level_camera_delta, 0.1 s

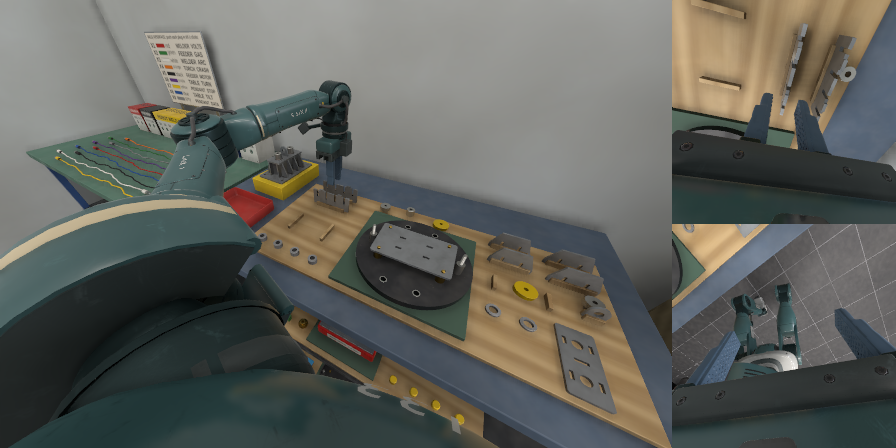R 325 98 -42, 0 100 0, 65 0 -76, 110. L -5 316 586, -1 100 -2, 49 2 87, 27. Base. Head 49 40. Camera 442, 0 64 77, 100 0 0

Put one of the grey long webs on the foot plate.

R500500500 L488523513502500500500 B500500500
